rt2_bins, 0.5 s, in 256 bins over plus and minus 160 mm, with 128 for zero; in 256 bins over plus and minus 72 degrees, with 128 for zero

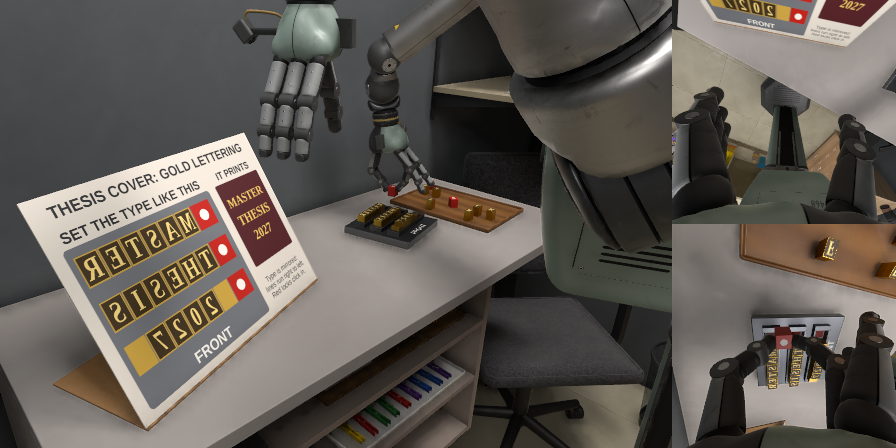R 455 -508 933, -16 0 -99, -98 7 16, 14, tips 0 -17 144, 23 87 141, 0 14 146, -23 80 145. L 408 51 1179, 0 0 -100, 0 -100 0, 126, tips 0 76 145, 23 -74 147, 0 -74 147, -23 -74 147. Base. Camera 147 613 1316, 35 -85 -39, -92 -38 1

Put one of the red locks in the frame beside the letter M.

0 137 140 125 128 128 128 254 128 128 128 128 128 128 128 128 128 128 128 128 128 128 128 128 128 128 0 128 128 128 128 128 128 128 128 128 128 128 128 128 128 128
